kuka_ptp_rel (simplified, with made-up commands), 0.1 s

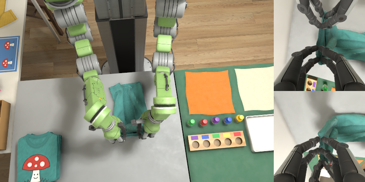R joints -12 -4 76 56 131 149 -40, 547 -55 208, 20 23 -95, -98 8 -18, 0, tips 19 -4 147, 18 12 147, -18 5 148, -18 -5 147. L joints -10 -1 65 69 84 -156 92, 540 47 209, 21 -30 -93, -98 -12 -18, 0, tips 18 4 148, 18 -10 148, -18 -5 147, -18 11 147. Torso joints 681. Base. Camera 671 5 1179, -32 3 -95, 10 100 0

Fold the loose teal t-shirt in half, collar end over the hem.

R: PTP_REL {A1 0.08, A2 1.82, A3 -1.37, A4 -0.81, A5 0.63, A6 -0.75, A7 0.48}
R: GRIP(0.0)
L: PTP_REL {A1 0.16, A2 1.73, A3 -1.24, A4 -0.81, A5 -0.60, A6 0.68, A7 -0.83}
SET_base({forward -5.8, left -1.2, turn_left 0.01})
